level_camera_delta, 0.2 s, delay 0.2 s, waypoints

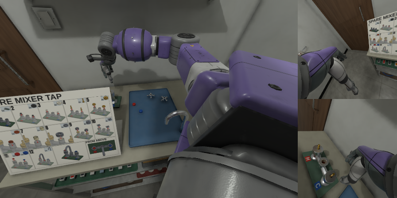R -234 304 514, 0 100 0, -58 0 82, 53, tips 15 13 125, 24 81 126, 6 81 126, -10 40 66. L -423 163 -171, 0 100 0, 86 0 -51, 96, tips 15 12 123, 21 -106 124, 4 -106 125, -13 -107 122. Base. Head -60 43. Camera 483, 0 68 74, 100 0 0

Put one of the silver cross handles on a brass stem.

R500500500500500500501t500500500i500500500m500500500r500500500 L500500500500500500500 B510517473 E501500
